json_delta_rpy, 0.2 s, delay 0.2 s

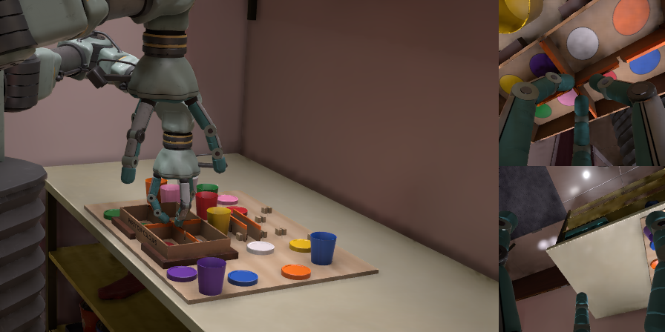R 448 56 311, 0 0 -100, 0 100 0, 142, tips 0 -82 147, 71 41 147, -71 41 147. L 219 511 64, 0 0 -100, 80 -60 0, 21, tips 0 18 146, 16 -9 146, -16 -10 146. Base. Camera 1019 -914 598, -40 88 -25, 90 42 6

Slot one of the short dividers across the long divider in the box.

{"right": {"position": {"x": 0.1, "y": 0.4, "z": -0.1}}, "left": {"position": {"x": 4.4, "y": 5.9, "z": 14.7}, "rotation": {"roll": 0.0, "pitch": -0.1, "yaw": 4.2}, "grip": 0.17, "index": {"index_x": 1.0, "index_y": -0.3, "index_z": 0.1}}}
